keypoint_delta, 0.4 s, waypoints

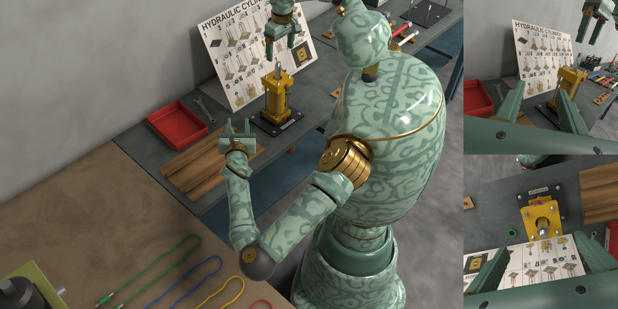R 129 961 1367, 0 100 1, -73 1 -68, 92. L -18 1036 1100, 3 3 100, 100 0 -3, 44. Base. Camera 1271, -3 73 68, 100 4 0

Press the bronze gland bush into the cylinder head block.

R502500501499500500499499500 L502499501500501500500501500 B475458529
